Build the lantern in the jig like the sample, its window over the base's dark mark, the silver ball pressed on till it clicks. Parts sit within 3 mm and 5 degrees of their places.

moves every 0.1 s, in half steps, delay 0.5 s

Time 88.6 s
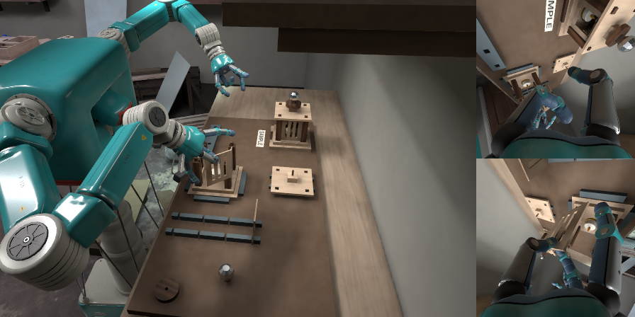C536 R485618408558572538446499584000t500494622i575500622m500506623r425500622e429600321 L497616501544573447576500565054t500533624i483500579m500467624r406500611e433563588

R483470538500540500500e563430582
R485472538500538500500e551426584
R486484533500534500500e537434576
R487496527500530500500e524444563
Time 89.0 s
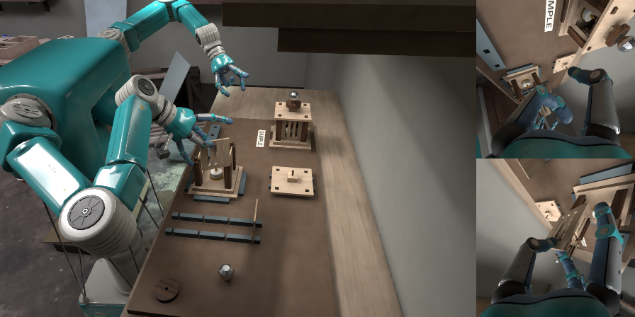C536 R482612415567572520472499596000t500494622i575500622m500506623r425500622e445599334 L497616501544573447576500565054t500533624i483500579m500467624r406500611e433563588

R491514516500518500500e511462537
R497524507e501474506
R500518498
R498504498
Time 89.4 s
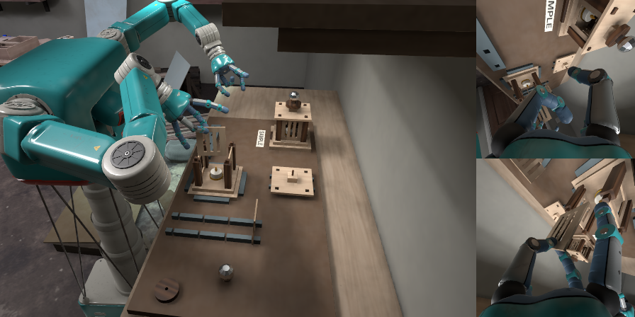C536 R479607423570571500500500600000t500494622i575500622m500506623r425500622e459586352 L497616502544573447576500565054t500533624i483500579m500467624r406500611e433563588

hold
hold
hold
hold
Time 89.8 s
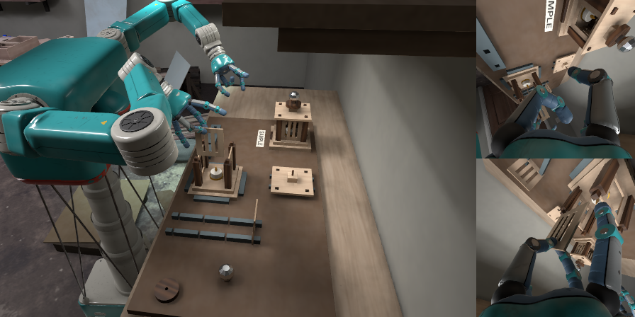C536 R478611425570571492512500599000t500494622i575500622m500506623r425500622e462576361 L497616501544573447576501565054t500533624i483500579m500467624r406500611e433563588

R500500500502498500500
R500502500504498499500e496492489
R500506500504498499500e496490489
R498508500e498496498
R498508500
R498508500e500496498
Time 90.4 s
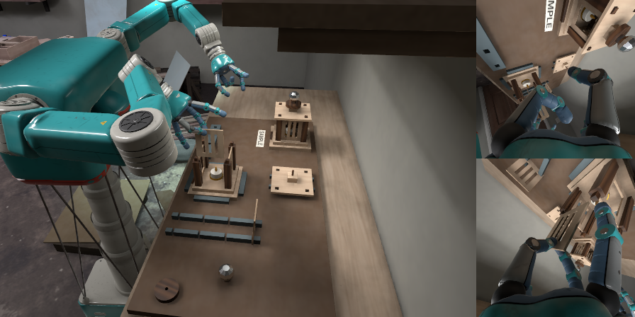C536 R478611425570571492511500599000t500494622i575500622m500506623r425500622e462576361 L497616501544573447576500565054t500533624i483500579m500467624r406500611e433563588

R498510498
R498508498
R498508500e500502502
R498508500e500496500
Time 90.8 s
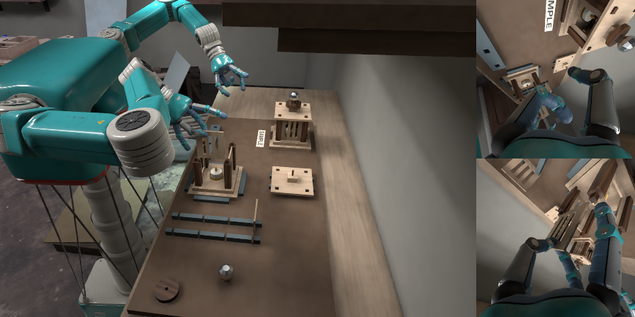C536 R478613426570571495510498599000t500494622i575500622m500506623r425500622e461575359 L497616501544573447576500565054t500533624i483500579m500467624r406500611e433563588

R498508500e500498500
R498504500e500498500
hold
hold
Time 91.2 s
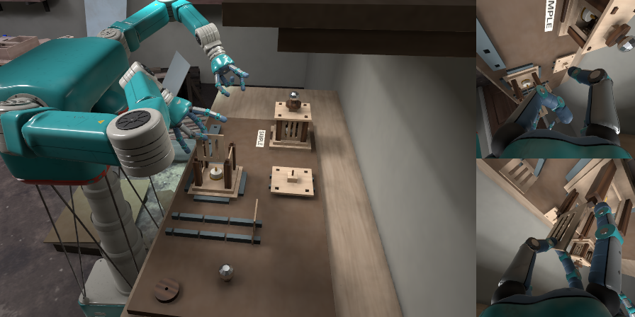C536 R478615425570571495510498599000t500494622i575500622m500506623r425500622e461575359 L497616501544573447576500565054t500533624i483500579m500467624r406500611e433563588

hold
R500518500e500498502
R500540500e501498506
R498552500e503512507
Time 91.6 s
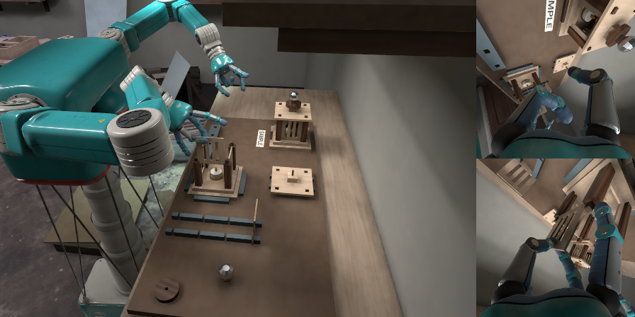C536 R478617425570571495510498599000t500494622i575500622m500506623r425500622e461575359 L497616501544573447576500565054t500533624i483500579m500467624r406500611e433563588

R498552500e505532505
R498550498e505538503
R500544498500502500500
R498534500
